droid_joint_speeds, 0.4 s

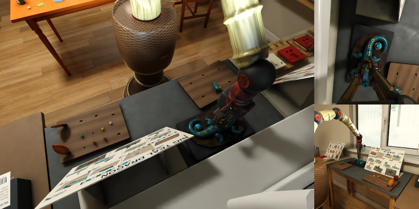R joints 8 35 27 68 0 49 -102, 718 -97 105, 0 0 -100, -100 -7 0, 9. Torso joints 195. Camera 806 -441 694, -43 27 -86, 56 83 -2

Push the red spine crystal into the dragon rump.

[0.00, 0.00, 0.00, 0.00, 0.00, 0.00, 0.00, 1.00, 0.000]
